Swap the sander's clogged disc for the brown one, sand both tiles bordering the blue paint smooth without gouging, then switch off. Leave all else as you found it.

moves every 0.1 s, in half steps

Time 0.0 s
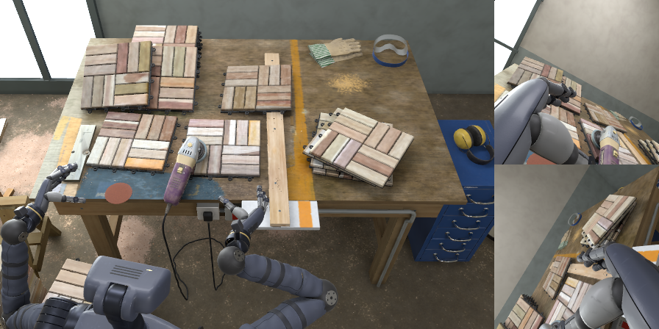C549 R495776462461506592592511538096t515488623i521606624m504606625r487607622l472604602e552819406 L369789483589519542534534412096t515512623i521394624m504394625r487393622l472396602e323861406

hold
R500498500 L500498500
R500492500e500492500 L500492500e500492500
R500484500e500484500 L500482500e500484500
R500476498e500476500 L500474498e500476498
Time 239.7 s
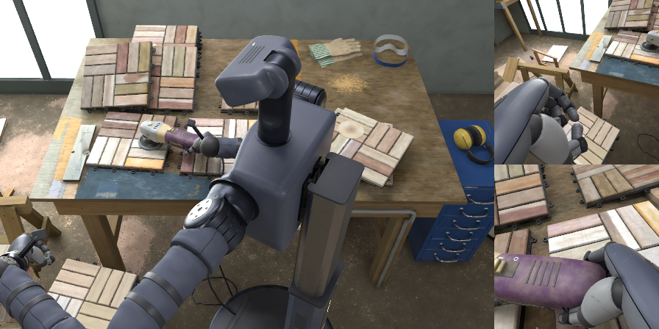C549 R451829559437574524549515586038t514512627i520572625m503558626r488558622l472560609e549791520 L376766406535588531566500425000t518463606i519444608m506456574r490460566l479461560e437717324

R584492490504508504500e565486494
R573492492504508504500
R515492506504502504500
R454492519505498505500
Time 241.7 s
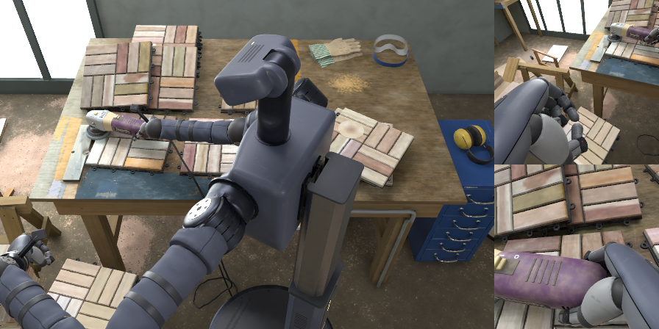C549 R397829578435575515537513592037t513513627i520572625m504557626r488558622l472560609e497777527 L375766406535588531567500425000t518463606i519444608m506456574r490460566l479461560e437716324

R590490484501506506500e588548508
R592490485501506506500e586542504
R586490484503504506500
R584488484503506506500
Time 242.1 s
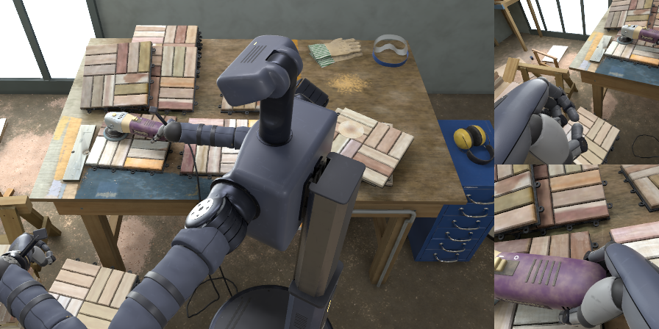C549 R416829575436575518541514590037t513512627i520572625m504557626r488558622l472560609e516785527 L376766406535588531566500425000t518463606i519444608m506456574r490460566l479461560e437717324

R584488484503508506500
R584490486503508506500
R588490486503506506500e572508500
R588490486503508506500
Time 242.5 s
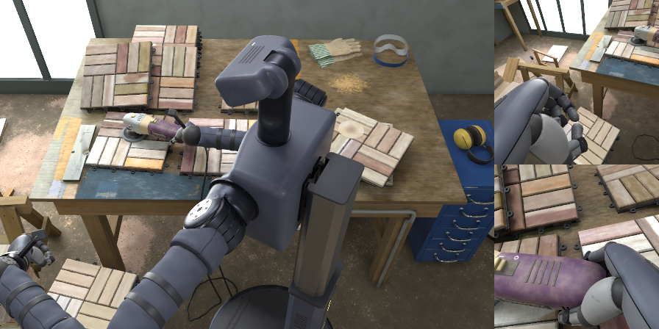C549 R434829572437575521545514588037t513512627i520572625m504557626r488558622l472560609e532789526 L376766406535588531566500425000t518463606i519444608m506456574r490460566l479461560e437717324

R586490486503508506500
R584490486503508506500
R584490484504508504500e571494496
R586490486504508504500e571490498
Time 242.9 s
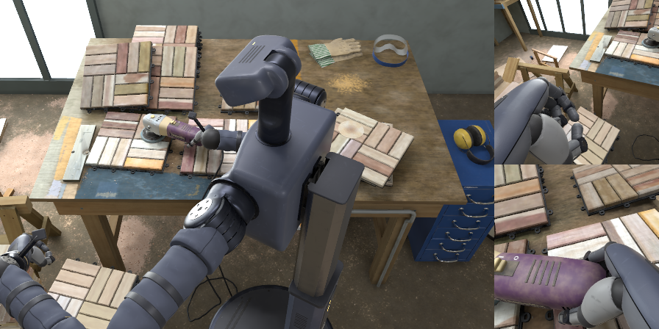C549 R452829569438575524550514585037t513512627i520572625m504557626r488558622l472560609e549789525 L376766406535588531566500425000t518463606i519444608m506456574r490460566l479461560e437717324

R586490486503506506500t506522499e572486490
R580486487503506506500
R551470492507504513500
R521454496510502517500
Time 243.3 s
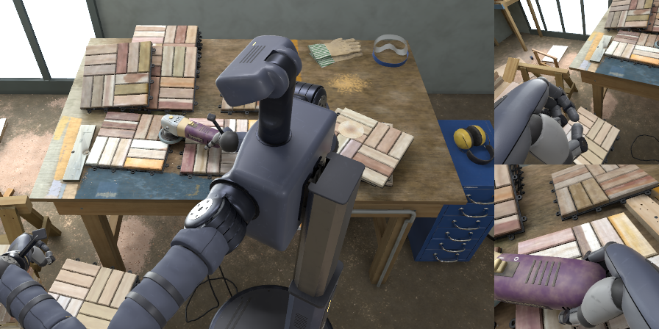C549 R467827566438574527553515583038t512512627i520572625m503558626r488558622l473560609e563786522 L376766406535588531566500425000t518463606i519444608m506456574r490460566l479461560e437717324

R502458500
R500476500t508522498
R502488498505500509500
hold
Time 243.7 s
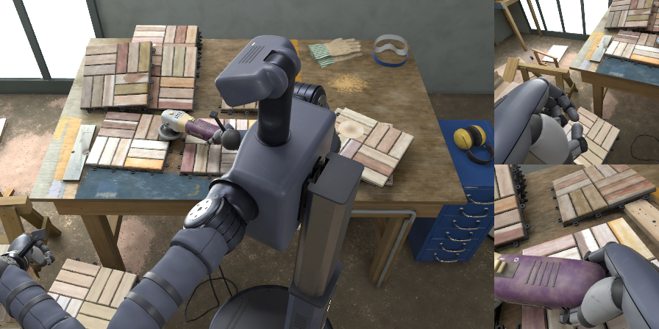C549 R467823566436571528553515583038t512513627i520572625m503558626r488558622l473560609e564785522 L376766406535588531566500425000t518463606i519444608m506456574r490460566l479461560e437717324

hold
hold
R502490496
Rt509522499
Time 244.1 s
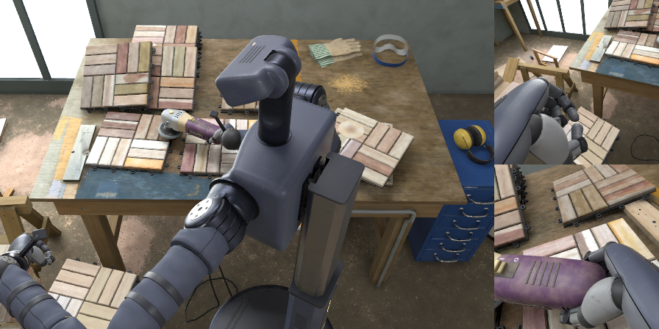C549 R467823566436571529553515583037t512513627i520572625m503558626r488558622l473560609e564786522 L376766406535588531566500425000t518463606i519444608m506456574r490460566l479461560e437717324

hold
hold
hold
hold
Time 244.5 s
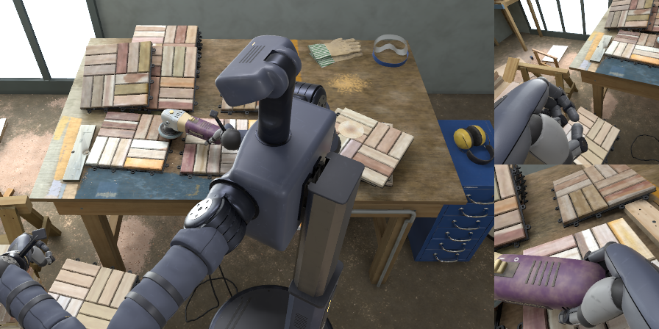C549 R467823566436571529553515583038t513512627i520572625m503558626r488558622l473561609e564786522 L376766406535588531566500425000t518463606i519444608m506456574r490460566l479461560e437717324

hold
hold
hold
hold
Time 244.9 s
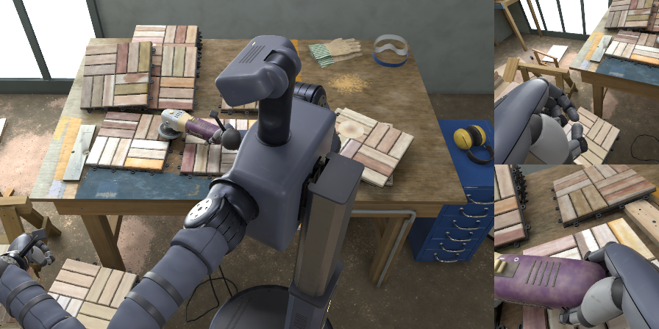C549 R467823566436571529553515583038t513512627i520572625m503558626r488558622l473561609e564786522 L376766406535588531566500425000t518463606i519444608m506456574r490460566l479461560e437717324

hold
hold
hold
Rt510522498m501489495
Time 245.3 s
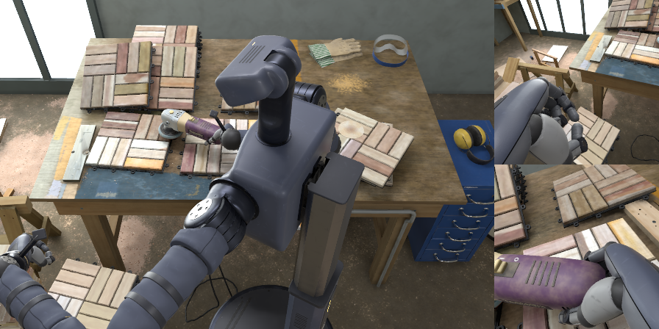C549 R467823566436571529553515583038t513512627i520572625m503558626r488558622l473561609e564786522 L376766406535588531566500425000t518463606i519444608m506456574r490460566l479461560e437717324

hold
hold
hold
hold
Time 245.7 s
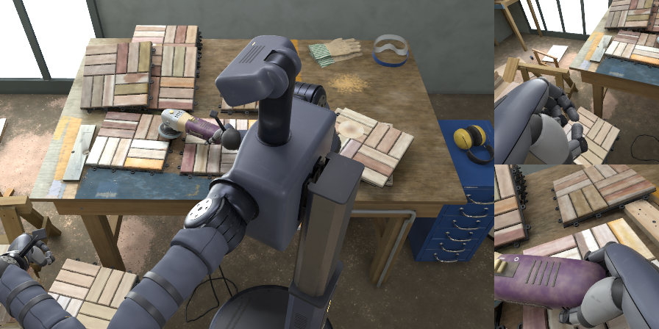C549 R467823566436571529553515583037t513513627i520572625m503558626r488558622l473561609e564786522 L376766406535588531566500425000t518463606i519444608m506456574r490460566l479461560e437717324

hold
hold
hold
hold
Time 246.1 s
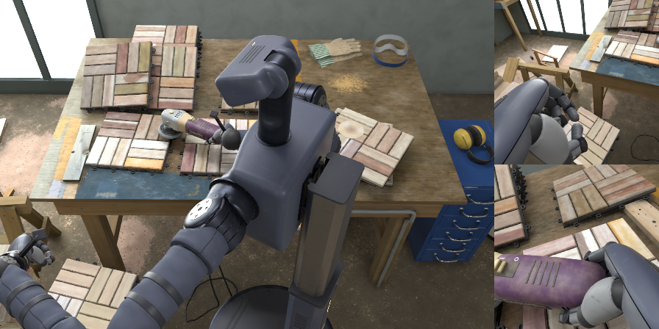C549 R467823566436571529553515583037t513513627i520572625m503558626r488558622l473561609e564786522 L376766406535588531566500425000t518463606i519444608m506456574r490460566l479461560e437717324

hold
hold
hold
hold
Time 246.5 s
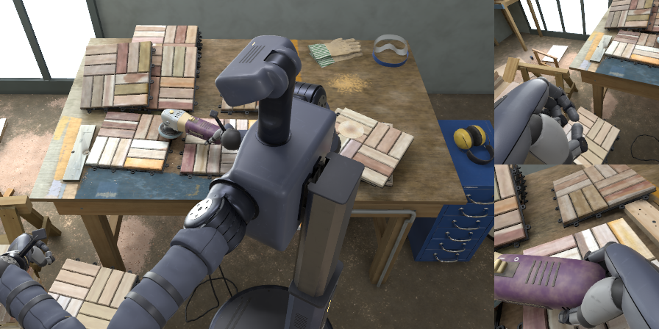C549 R467823566436571529553515583037t513513627i520572625m503558626r488558622l473561609e564786522 L376766406535588531566500425000t518463606i519444608m506456574r490460566l479461560e437717324

hold
hold
hold
hold
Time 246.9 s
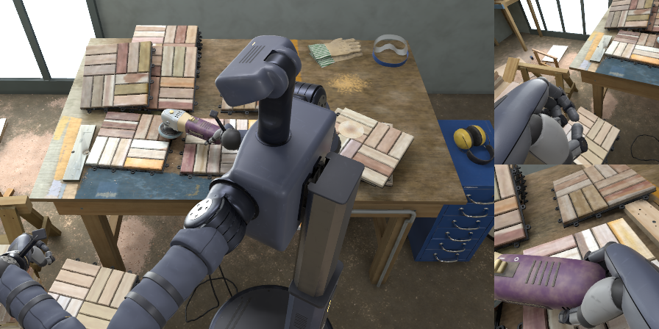C549 R467823566436571529553515583037t513513627i520572625m503558626r488558622l473561609e564786522 L376766406535588531566500425000t518463606i519444608m506456574r490460566l479461560e437717324

hold
Rt511522499i500480494m501490496
hold
hold
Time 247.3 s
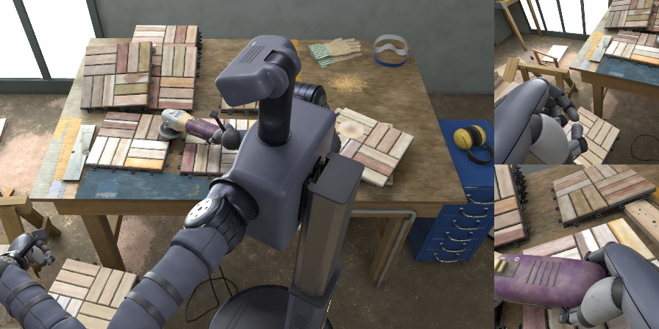C549 R467823566436571529553515583038t513513627i519573625m503558626r488558622l473561609e564786522 L376766406535588531566500425000t518463606i519444608m506456574r490460566l479461560e437717324

hold
hold
R502512496504498500500
R494532497501496494500e479504504
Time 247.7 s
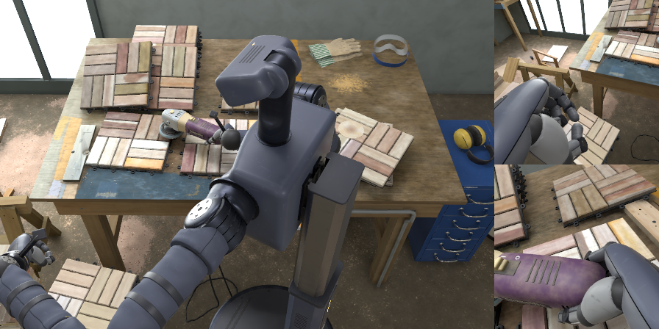C549 R467825566437572528553514583038t514513627i519573625m503558626r488558622l473561609e563786522 L376766406535588531566500425000t518463606i519444608m506456574r490460566l479461560e437717324

R467524508500494496500e456508515
R439500525504494502500t502521499i501480495m502488495e435510521
R428496530502494502500e425508519
R424498531502492502500
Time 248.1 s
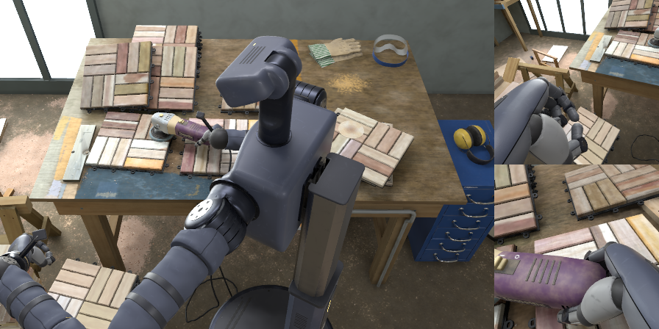C549 R455828570439575524550513586038t514512627i520573625m503558626r488558622l472560609e551788526 L376766406535588531567500425000t518463606i519444608m506456574r490460566l479461560e437717324

R426498532504494502500
R426496532504494502500
R422494529502494502500
R420496529502492500500e415490520
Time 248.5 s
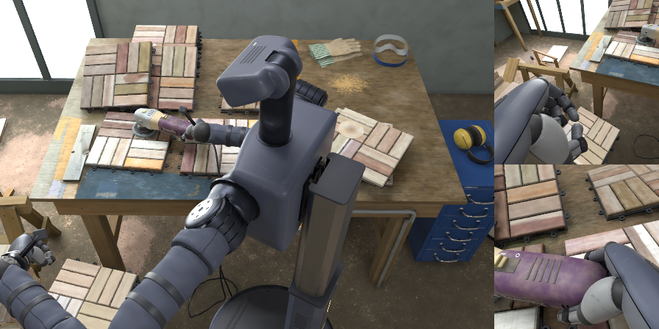C549 R438829578437575522546513588038t514513627i520573625m504558626r488558622l472560609e535788528 L376766406535588531566500425000t518463606i519444608m506456574r490460566l479461560e437717324

R422492529502492502500
R426492530502492502500
R426492528502492502500
R424494527502492504500
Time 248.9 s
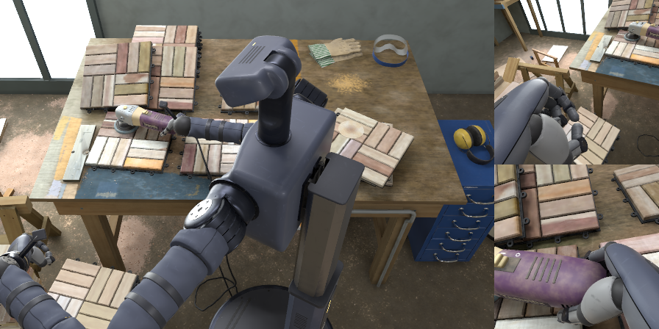C549 R420829584437575519541512590038t515513627i520573625m504558626r488558622l472560609e518784531 L376766406535588531566500425000t518463606i519444608m506456574r490460566l479461560e437717324

R422494529502492502500
R422492531502492502500
R420492527502492504500
R431492524502492504500
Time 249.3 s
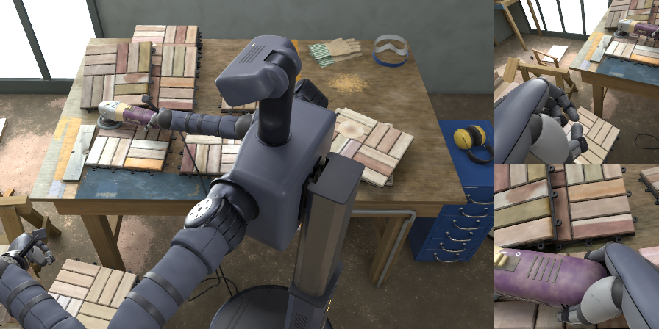C549 R403829592436575516537512592038t515513627i520573625m504558626r488558622l472560609e498775531 L376766406535588531566500425000t518463606i519444608m506456574r490460566l479461560e437717324

R485492508500496502500e472476513
R547494491500500502500e552526518
R588494488502504504500e593554515
R594494487502506504500e591550511
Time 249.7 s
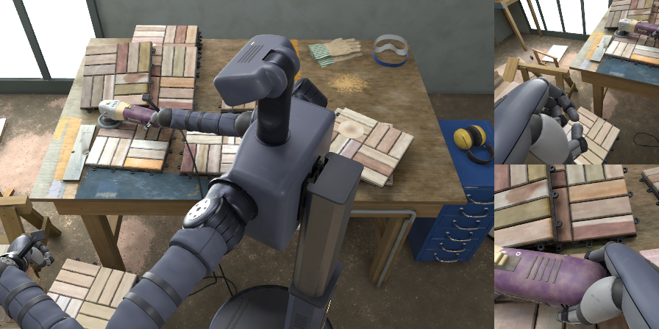C549 R408829592436575516537513592037t515513627i520573625m504558626r488558622l472560609e504777533 L376766406535588531566500425000t518463606i519444608m506456574r490460566l479461560e437716324

R586494486502506502500e584538508
R584496488502508502500e578530505
R584494488502508502500e576524503
R588494488502508502500e574518501
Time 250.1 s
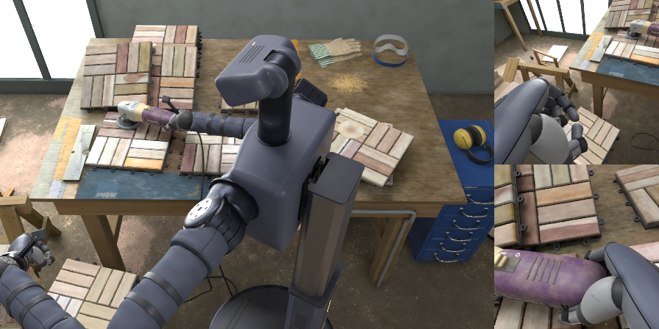C549 R426829589436575518542513590038t515513627i520573625m504558626r488558622l472560609e523783534 L376766406535588531566500425000t518463606i519444608m506456574r490460566l479461560e437717324

R590492486502508502500e574514501
R592492489502510502500e573508498
R588494490502510502500e569504496
R586494490502508502500e569500494
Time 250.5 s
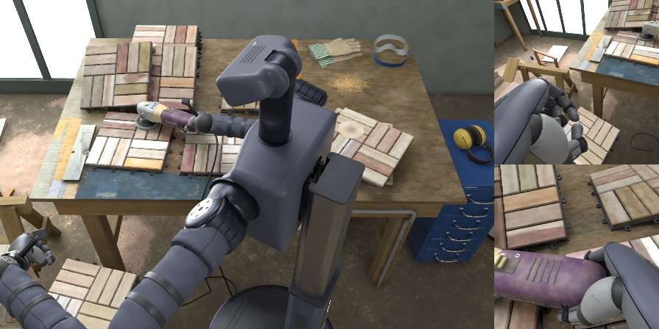C549 R444829587437575521546514588038t514513627i520572625m504558626r488558622l472560609e540785534 L376766406535588531566500425000t518463606i519444608m506456574r490460566l479461560e437717324

R588494488502508502500
R590492488502510502500t503522498
R588492488500510500500
R580492489500510500500e557486497
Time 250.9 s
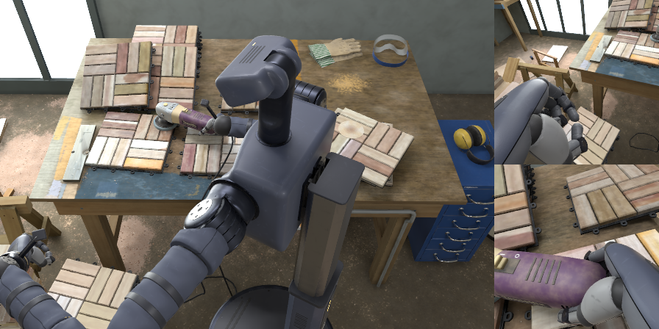C549 R462829584438575524550515585037t514513627i520572625m504557626r488558622l472560609e556784531 L376766406535588531566500425000t518463606i519444608m506456574r490460566l479461560e437717324

R526492501502504502500
R462492514504498502500
R423490519504494502500
R417492519502494502500
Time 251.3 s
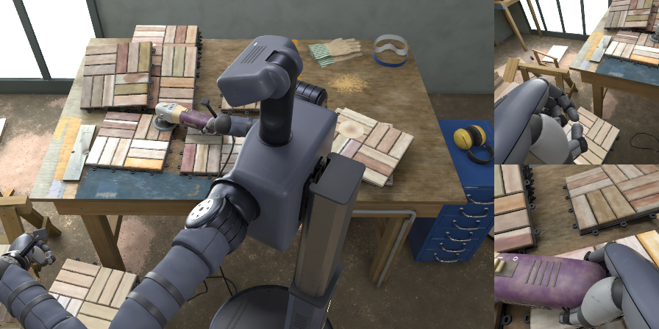C549 R457829587438575523550514586037t513512627i520571625m504557626r488558622l472560609e552784532 L376765406535588531566500425000t518463606i519444608m506456574r490460566l479461560e437717324

R421490517502494502500e420502517
R424490515504494502500
R424492515504492504500
R425492519504492504500
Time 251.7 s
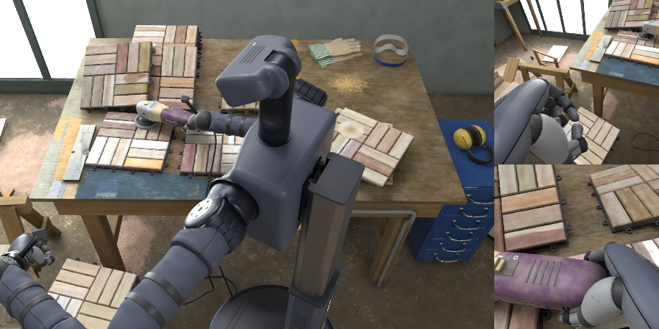C549 R440829590438576520546514588037t513513627i520571625m504557626r488558622l472560609e535784534 L376766406535588531566500425000t518463606i519444608m506456574r490460566l479461560e437717324

R421492519504492504500
R421492519502494504500e416482514
R423490519502494502500e414474514
R421490517504492504500e411472508
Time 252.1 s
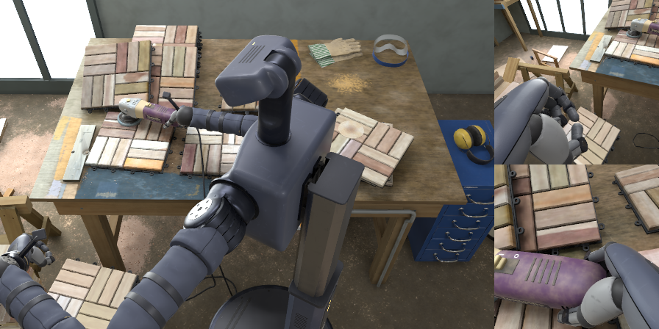C549 R421829595437575518541514590037t513512627i520571625m504557626r488558622l472560609e517780536 L376766406535588531566500425000t518463606i519444608m506456574r490460566l479461560e437717324

R421494517502492504500e409470501
R423492521502492504500e403460501
R426492515e403452499
R432490514504494502500e402444497
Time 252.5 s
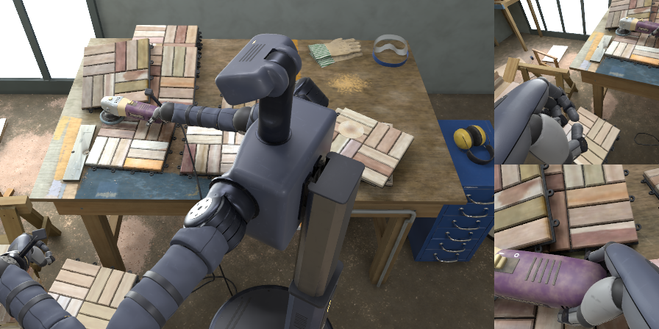C549 R404829599436575514537514592036t515513627i520571625m504557625r488558622l472560609e497771535 L376766406535588531566500425000t518463606i519444608m506456574r490460566l479461560e437716324

R461492506e440466497
R517492496502500502500e519520508
R560490489502504504500e577560515
R580490483499506506500e595566513
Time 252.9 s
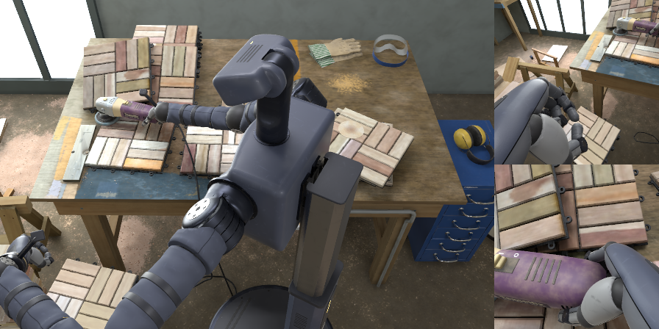C549 R404829599436576514536513592036t514513627i520571625m504556625r488558622l472560609e497771535 L375766406535588531566500425000t518463606i519444608m506456574r490460566l479461560e437716324

R587490480499508506500e594556509
R587488478502508504500e592546507
R585488478502506504500e586536504
R587490480502508504500e582528504
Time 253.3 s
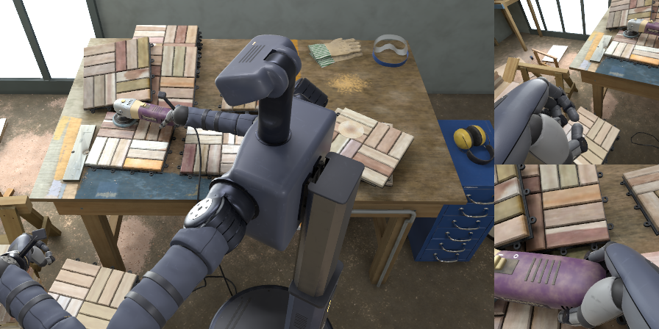C549 R422829594437576517540513590036t513513627i520571625m504556625r488558622l472560609e518781536 L376766406535588531566500425000t518463606i519444608m506456574r490460566l479461560e437717324

R587490480502508504500e581522499
R589490480502508504500t503521499
R589490482502508504500
R587490482502510504500
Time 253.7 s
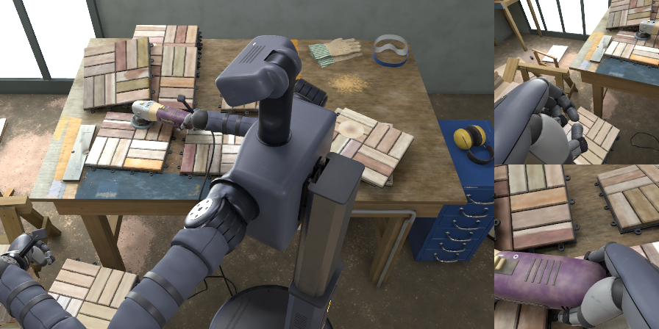C549 R440829590438576520544514589036t513512627i520571625m504556625r488558622l472560609e536784535 L376766406535588531566500425000t518463606i519444608m506456574r490460566l479461560e437717324

R585490480502510504500e569500496
R585490480502510504500
R585492480502508504500
R587490482502508502500
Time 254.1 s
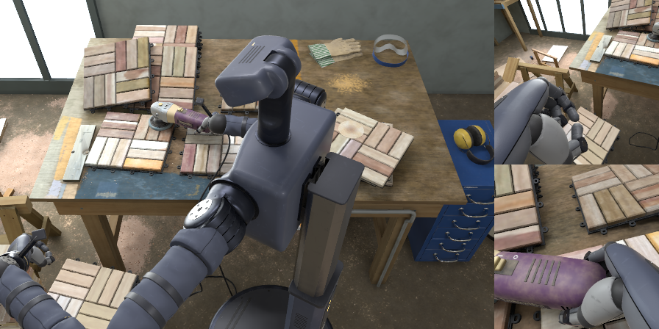C549 R457829586438575523549514586036t513512627i520571625m504556625r488558622l472560609e552784533 L376766406535588531566500425000t518463606i519444608m506456574r490460566l479461560e437717324

R583488481502510504500e563486493
R556472486505508509500e549484498
R523454495508502515500e529488497
R504458500e510494499
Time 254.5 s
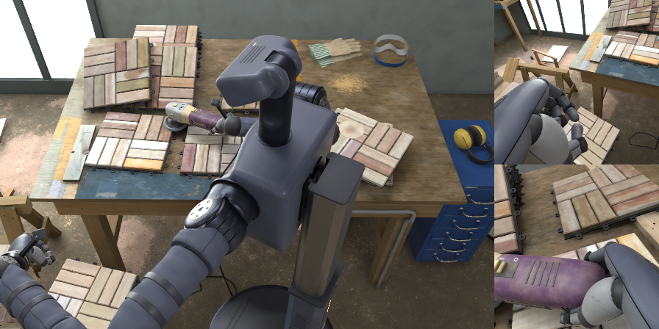C549 R469826584438574526553515584037t511513627i519572625m504557626r488558622l472560609e564781531 L376765406535588531566500425000t518463606i519444608m506456574r490460566l479461560e437717324

R500472500507500511500t507521499i501481495m501489495
hold
hold
hold
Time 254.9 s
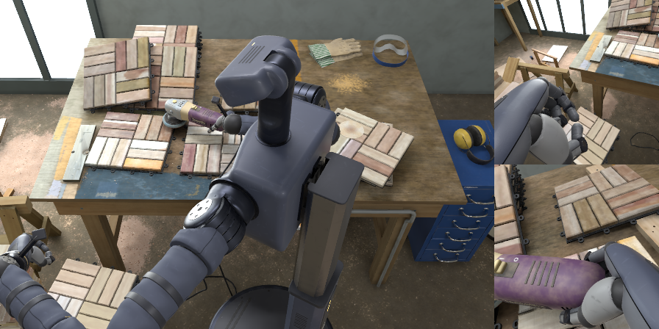C549 R469824584437573527553514584037t512513627i519572625m504557626r488558622l473560609e564781532 L376766406535588531566500425000t518463606i519444608m506456574r490460566l479461560e437717324

hold
hold
hold
hold
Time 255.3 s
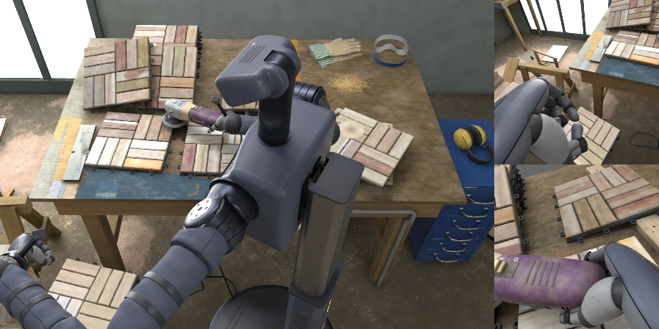C549 R469824584437573527553514584037t512513627i519572625m504557626r488558622l473560609e564781532 L376766406535588531566500425000t518463606i519444608m506456574r490460566l479461560e437717324

hold
hold
Rt508521499
hold
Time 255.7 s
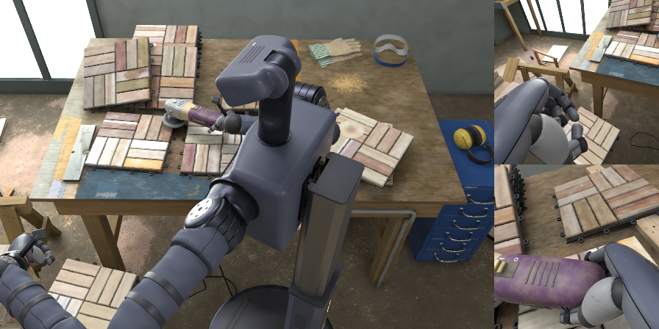C549 R469823584437573527553514584037t512513627i519572625m504557626r488558622l473560609e564781532 L376766406535588531566500425000t518463606i519444608m506456574r490460566l479461560e437717324

hold
hold
hold
hold
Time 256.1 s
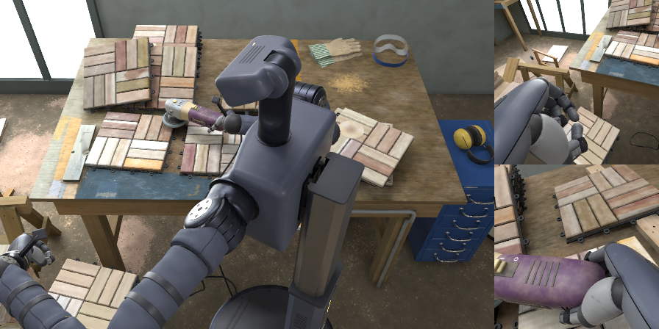C549 R469823584437573527553514584037t512513627i519572625m504557626r488558622l473560609e564781532 L376766406535588531566500425000t518463606i519444608m506456574r490460566l479461560e437717324

hold
hold
hold
hold
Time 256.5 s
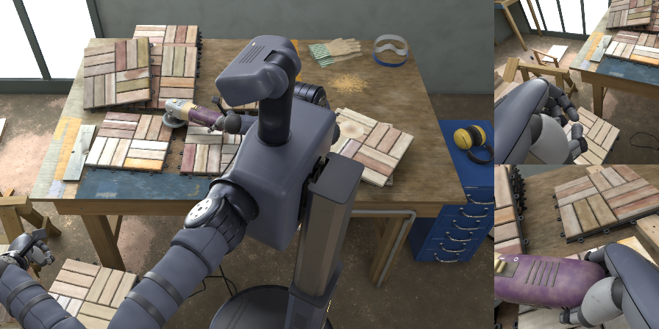C549 R469823584437573527553514584037t512513627i519572625m504557626r488558622l473561609e564781532 L376766406535588531566500425000t518463606i519444608m506456574r490460566l479461560e437717324

hold
hold
hold
hold
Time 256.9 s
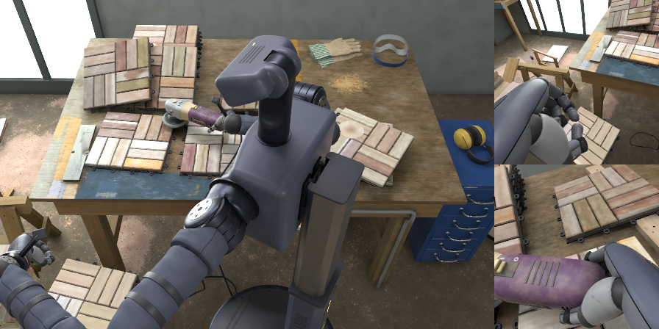C549 R469823584437573527553514584037t512513627i519572625m504557626r488558622l473560609e564781532 L376766406535588531566500425000t518463606i519444608m506456574r490460566l479461560e437717324

hold
Rt509521499
hold
hold
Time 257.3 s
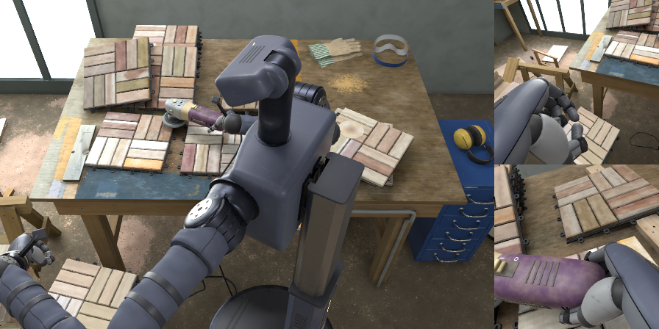C549 R469823584437573527553514584037t512513627i519572625m504557626r488558622l473561609e564781532 L376766406535588531566500425000t518463606i519444608m506456574r490460566l479461560e437717324

hold
hold
hold
hold
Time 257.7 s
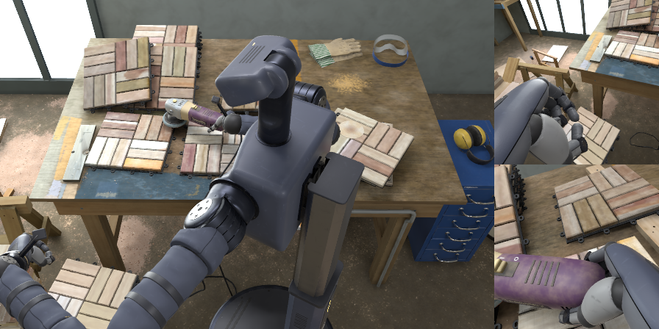C549 R469823584437573527553514584037t512513627i519572625m504557626r488558622l473561609e564781532 L376766406535588531566500425000t518463606i519444608m506456574r490460566l479461560e437717324

hold
hold
hold
hold
